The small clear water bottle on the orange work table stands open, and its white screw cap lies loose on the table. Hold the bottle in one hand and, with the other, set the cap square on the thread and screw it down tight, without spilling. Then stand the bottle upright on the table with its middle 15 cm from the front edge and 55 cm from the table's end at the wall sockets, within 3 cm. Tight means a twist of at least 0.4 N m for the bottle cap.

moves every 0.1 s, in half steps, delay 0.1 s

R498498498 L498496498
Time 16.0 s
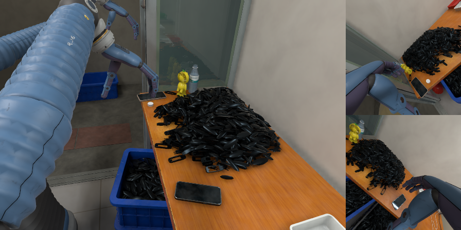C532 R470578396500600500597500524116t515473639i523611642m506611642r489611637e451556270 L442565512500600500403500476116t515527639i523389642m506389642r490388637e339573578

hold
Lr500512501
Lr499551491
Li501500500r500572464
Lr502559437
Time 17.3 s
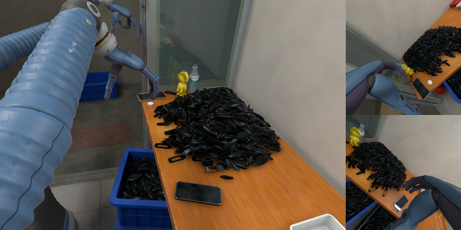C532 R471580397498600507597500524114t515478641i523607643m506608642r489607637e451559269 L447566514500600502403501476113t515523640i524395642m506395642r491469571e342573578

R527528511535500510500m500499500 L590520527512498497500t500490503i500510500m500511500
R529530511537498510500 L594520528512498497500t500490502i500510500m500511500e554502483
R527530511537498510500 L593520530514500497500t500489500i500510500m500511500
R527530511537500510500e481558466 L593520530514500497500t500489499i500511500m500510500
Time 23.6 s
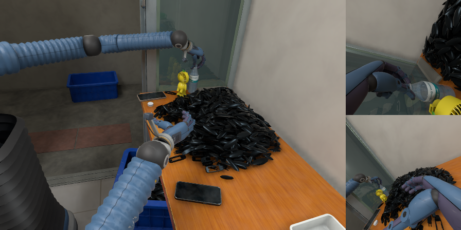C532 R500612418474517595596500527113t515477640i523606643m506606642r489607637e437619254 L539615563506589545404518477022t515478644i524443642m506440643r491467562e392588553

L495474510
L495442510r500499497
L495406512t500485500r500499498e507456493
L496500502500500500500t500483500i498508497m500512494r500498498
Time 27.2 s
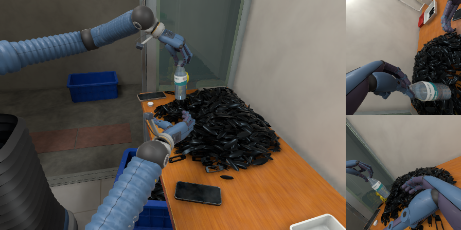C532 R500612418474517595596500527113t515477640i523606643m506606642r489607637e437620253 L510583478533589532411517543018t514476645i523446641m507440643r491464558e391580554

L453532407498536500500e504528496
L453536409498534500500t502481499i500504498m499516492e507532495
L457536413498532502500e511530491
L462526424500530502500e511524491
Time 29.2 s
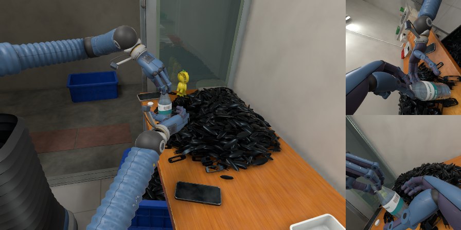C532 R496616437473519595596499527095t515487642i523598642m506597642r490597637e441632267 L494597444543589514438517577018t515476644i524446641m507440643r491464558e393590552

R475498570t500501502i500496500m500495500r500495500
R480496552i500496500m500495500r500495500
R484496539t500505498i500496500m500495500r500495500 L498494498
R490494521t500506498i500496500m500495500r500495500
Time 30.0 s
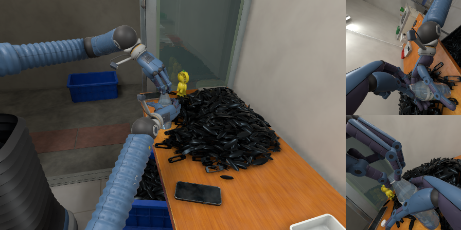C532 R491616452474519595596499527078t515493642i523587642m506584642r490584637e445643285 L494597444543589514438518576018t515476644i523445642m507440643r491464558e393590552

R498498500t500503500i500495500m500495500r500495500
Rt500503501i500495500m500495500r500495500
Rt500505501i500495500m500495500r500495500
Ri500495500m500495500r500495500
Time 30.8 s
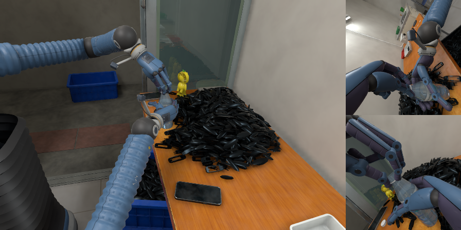C532 R491617452474519595596499527055t515502643i523574642m506571642r490571637e445643285 L494597444543589514438518577018t515476644i523445642m507440643r491464558e393590552

Rt500499500i500495500m500495500r499500500
Ri500494500m500495500r500501500
Ri500499500m500495500
R498496500m500495500
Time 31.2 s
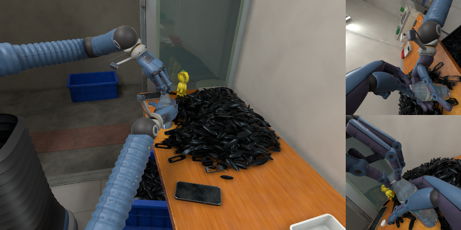C532 R491617452474519595596499527050t515502643i523569643m506565642r489570638e445643285 L494597444543589514438518577018t515476644i523445642m506440643r491464558e393590552

Rt500499500m500495500
Rm500495500
Rm500495500
Rt500499499m500495500
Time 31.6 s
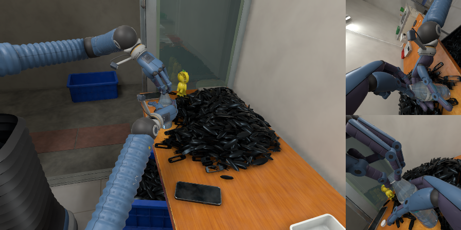C532 R491617452474519595596499527048t515500643i523569643m506558642r490571638e445643285 L494597444543589514438517577018t515476644i523445642m507440643r491464558e393590552

Rt500510501i500493498m500498498r500498499
Rt500526503i499486496m500495497r500496499
Rt501540502i498480493m500491495r500495499
Rt502536501m500489495r500495499
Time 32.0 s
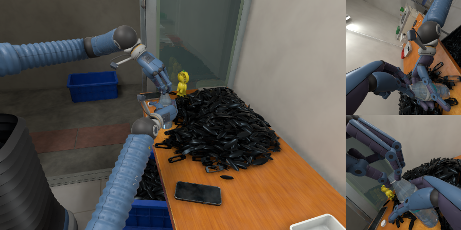C532 R491616452474519595596499527038t514508645i523565641m506557641r490569637e445643285 L494597444543589514438518576018t515476644i523445642m506440643r491464558e393590552

Ri498482494r500494499
Rt503528500r500494499 Lt499489500i500501500m499511495
Ri498485496r500494499 L496496498t500499500i500501500m500502499
Lt500501500i500499500m500499500
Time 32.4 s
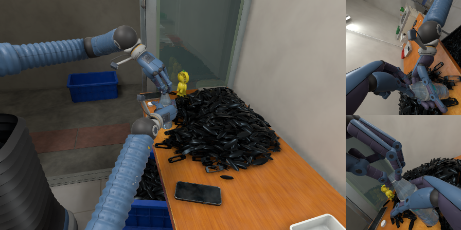C532 R491617452474519595596498527026t514517646i523561639m506554640r490566637e444643285 L494597444543589514438518576018t515475644i523445642m506440643r491464558e393590552

Ri498487497r500494499 Lt500502500
Li500498500m500500499
Lt500502500m500500499
Rt501521498m500495498r500495499 Lt500505500i500496500m500496500
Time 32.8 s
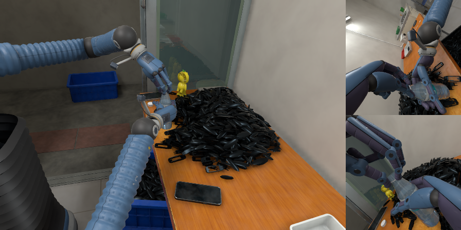C532 R491617452474519595596499527021t515520647i522561639m506552639r489563637e444643285 L494597444543589514438518577021t515477644i523444642m506438643r491464558e393590552

Lt500508500i500490500m500493500r500502505
Lt500510500i500487500m500491499r500504508
Lt500511499i500487500m500491499r500504508
Rt500522499m500495499r501495499 Lt500509499i500490500m500493499r500501507
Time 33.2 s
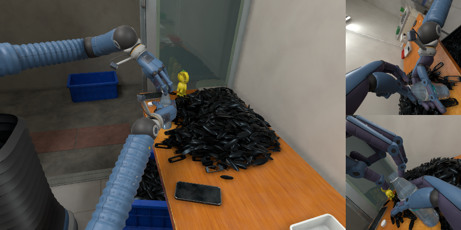C532 R491617452474519595596499527023t515518646i521561639m506552639r489563637e445643285 L494597444543589514438518577041t515487644i523432642m506429642r491468564e393590552

Lt500505499r500500505
Lm500499500
hold
Ri500488497r500494498 L498490500
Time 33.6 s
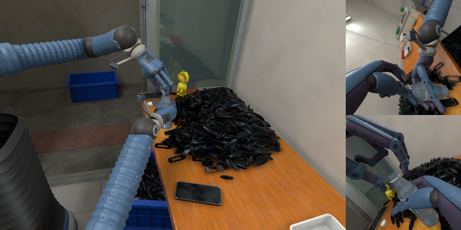C532 R491617452474519595596499527022t515520647i521561639m506553640r490563637e445643285 L494597444543589514438518577053t515492644i523424642m506424642r491468570e393590552

L498470500
L495450506
Rm499495499 L492438523
L485440549
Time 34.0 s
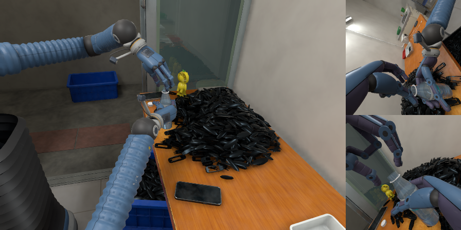C532 R491617452474518595596499527022t515520647i523561640m506553640r490563637e445643285 L494591445543589514438518577053t515492644i523424642m506424642r491468570e393587552

L478456578e450482537
L474478596500496502500
L476504598495488506500
Ri499489498m500495498 L479528584493480511500
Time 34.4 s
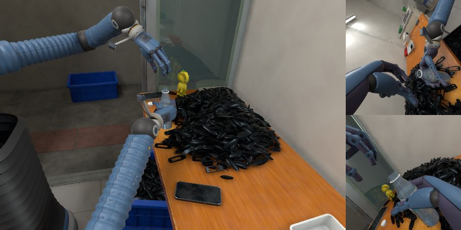C532 R491616452474519595596499527022t515520647i522561640m505553641r490563637e445643285 L490584462542590515436517575053t515492644i523424642m506424642r491468570e383583559

L485544567490474515500
L488550553488470517500
L491554547488470517500
L491556549488470517500e474518513
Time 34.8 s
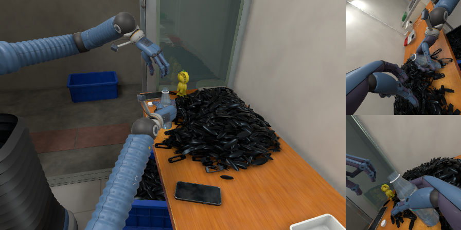C532 R491617452474519595596499527022t515520647i522562641m506553641r490563637e445643285 L486594476529595514421515560053t515492644i523424642m506424642r491468570e374588565

L489556549488470517500e472516513
L489556549488468517500e475518511
Rm500496499 L489552547488468515500
L489556549490470515500
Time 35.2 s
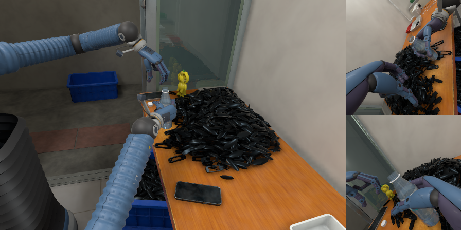C532 R491616453474519595596499527022t515520647i522562641m506553641r490563637e445643285 L484607487514599510409509540053t515492644i523424642m506424642r491468570e367591568

L491556549490470517500
L491558551488470517500
L488562557491474513500
L483568563493480511500
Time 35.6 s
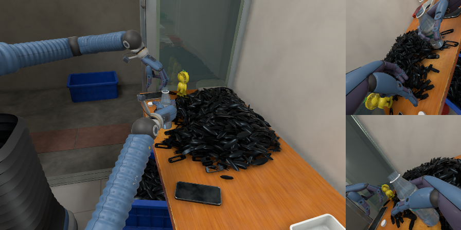C532 R491617452474519595596499527022t515520647i522562641m506553641r490563637e445643285 L481620498501600503402500518053t515492644i523424642m506424642r491468570e362595571

L481568566495488506500e454518515
L483564563498494502500e452514515
L484554555
L487540543
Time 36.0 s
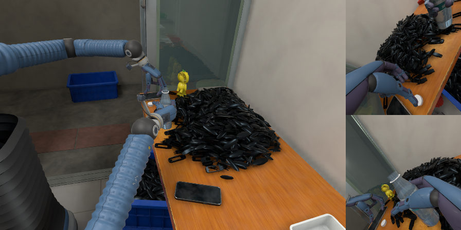C532 R491617453474519595596499527022t515520647i522562641m506553641r490563637e445643285 L478634510496600500401496511053t515492644i523424642m506424642r491468570e352599574

L489530531
Rt501521499i499489498m500496499r500495499 L494518519
L497506508
hold
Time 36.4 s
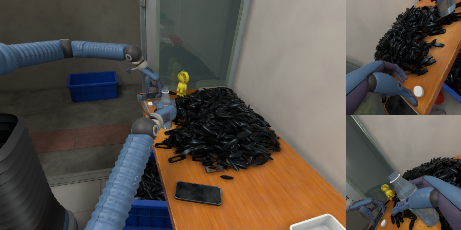C532 R491617453474519595596499527022t515521647i522562641m506554642r489563637e444643285 L477641518496600500401496511053t515492644i523424642m506424642r491468570e346600576

hold
L498496498
Lt500499500i500501500m500501500
L496500498t500498501
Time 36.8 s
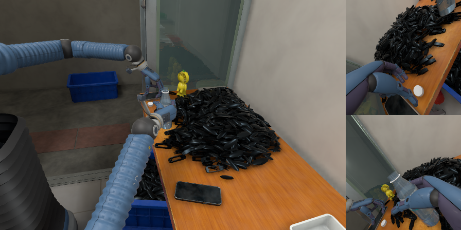C532 R491617453474519595596499527021t515522647i522563641m506554642r489563637e445643285 L477642518496600500401496511053t515492644i523424642m506424642r491468570e345600576

L496504496t500491501i500504499m500504499r500500499
L496506496t499500500i500502500m500502500r500500501
L496506496t500502499r500500501
L496506496
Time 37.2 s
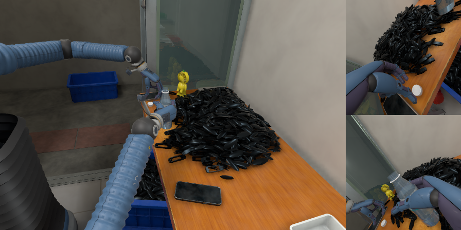C532 R491617453474519595596499527021t515522647i522563641m506554642r489563637e445643285 L476643518496600500401496511045t515487645i523427642m506427641r491468570e345601576

L496506496
L496506496t500501500
L496508496
L496508496
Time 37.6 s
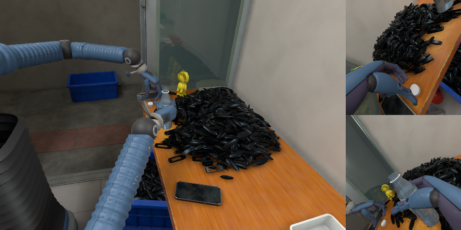C532 R491617452474519595596499527021t515522647i522563641m506554642r489563637e445643285 L476646517497600500401497511049t515490644i523427642m506427642r491468571e345602576

L496508496
L498506496
Rt501520498i499487496m500497499 L498508498
L498508498
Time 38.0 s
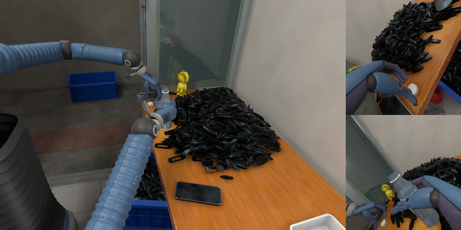C532 R491617453474519595596499527021t515522647i522563641m506554642r489563637e445643285 L475648517496600500401496511049t515491644i523427642m506427642r491468571e344603576

L498508498
Ri499489498 L500506498
L500506498
L498506498
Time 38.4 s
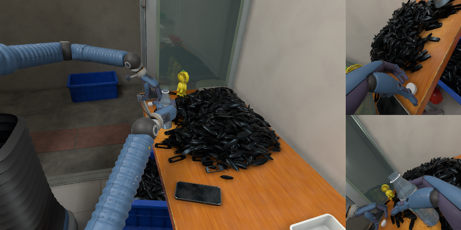C532 R491617453474519595596499527023t515520647i522563641m506554642r489563637e445643285 L475650517496600500401496511049t515491644i523427642m506427642r491468571e344604576

L498504498
L498502500
Ri499487496 L498502498
L498502498
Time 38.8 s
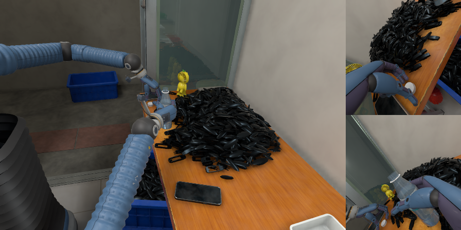C532 R491617453474519595596499527023t515521647i522563641m506554642r489563637e445643285 L475652517496600500401496511049t515491644i523427642m506427642r491468571e344604576

L500502498
L500502498
Ri499489497 L498502498
L498500498
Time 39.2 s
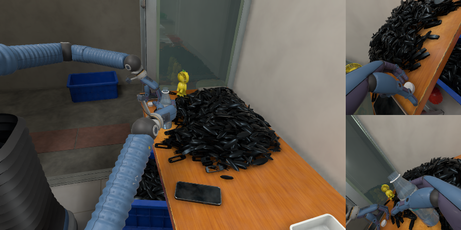C532 R491617453474519595596499527023t515521647i522562641m506554642r489563637e445643285 L475654517496600500401496511049t515491644i523427642m506427642r491468571e344605575

R498496498 L498496498i501500500
hold
hold
hold
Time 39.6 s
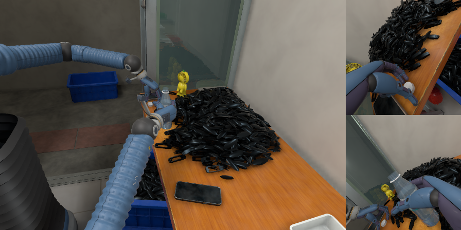C532 R491617453474519595596499527022t515521647i522563640m506554642r489563637e444643285 L475654517497600500401497511049t515491644i524427642m506427642r491468571e344605575

hold
hold
hold
L498498500
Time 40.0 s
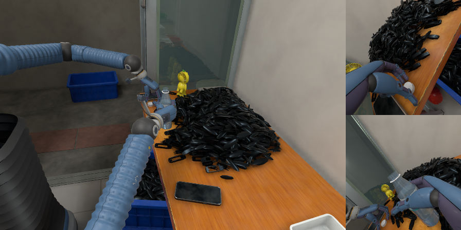C532 R491617453474519595596499527022t515521647i522563640m506554642r489563637e445643285 L475654517497600500401497511049t515491644i524427642m506427642r491468571e344605575

hold
Li499500500
hold
hold
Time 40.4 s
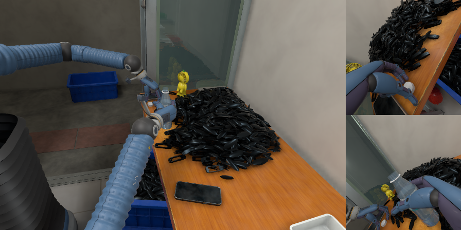C532 R491617452474519595596499527022t515521647i522563640m506554642r489563637e444643285 L475654517497600500401497511049t515491644i524427642m506427642r491468571e344605576

Lt500497500i500503500m500503500
Lt500495500i500504500m500505500
L498498498t500495500i500504500
Lt500495500i500504500m500505500
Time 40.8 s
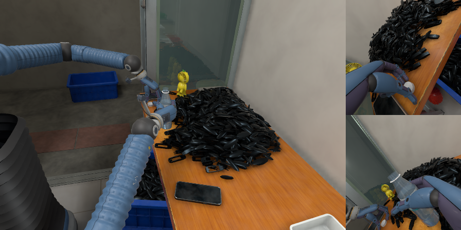C532 R491617453474519595596499527022t515521647i522563640m506554642r489563637e445643285 L475654517497600500401497511042t515487644i524430642m506431642r491468571e344605576

Lt500495500i500504500m500505500
Lt500495500i500504500m500505500
Lt500495500i500504500m500505500
Lt499500500i500504500m500499500
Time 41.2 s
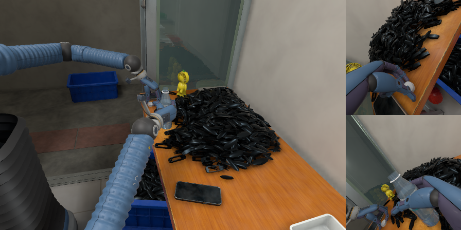C532 R491617453474519595596499527022t515521647i522563640m506554642r489563637e444643285 L475654517497600500401497511032t515482644i524434642m506435642r491468571e344605576

Lt500496500i500501500m500502499r500500499
Lt500488501i499503499m500505498r500500497
Lt501480500i499506498m500509497r500500496
Lt501480500i499507498m500509497r500500496
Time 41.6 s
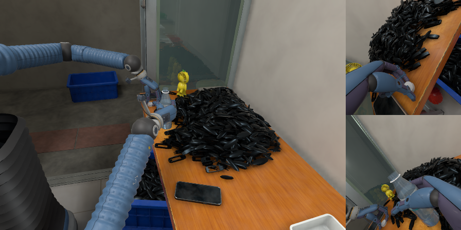C532 R491617453474519595596499527022t515521647i522563640m506554642r489563637e444643285 L475654517497600500401497511030t515480645i524435642m506436642r491468569e344605575

Lt501480500i499509498m500510497r500499496
Lt501481500m500511496r500499496
Li499509497r500499497
Lr500499497
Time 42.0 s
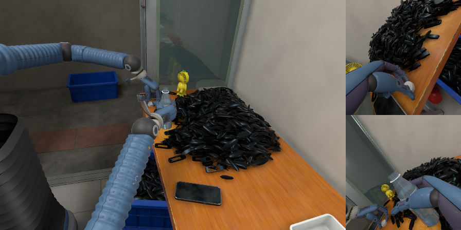C532 R491617453474519595596499527022t515521647i522563640m506554642r489563637e445643285 L475654517496600500401496511028t515478645i524435642m506436642r491467563e344605575

Lr500499497
L500486498
L498466498t502481500r500499497
R498494498502500500500 L498438496
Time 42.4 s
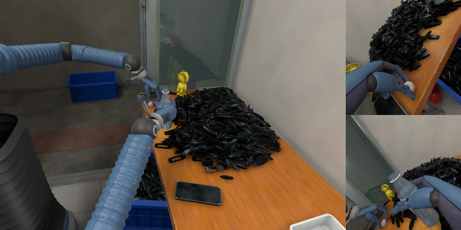C532 R491617453474519595596499527022t515521647i522563640m506554642r489563637e445643285 L475652517496600500401496511028t515478645i524435642m506436642r491466560e344605575

L501414494502498500500
R498496500502500500500 L503398486502492500500r500499499
R498496500502500500500 L504390476500484500500e537470494
R498498500502500500500 L507390469500478500500e545466491
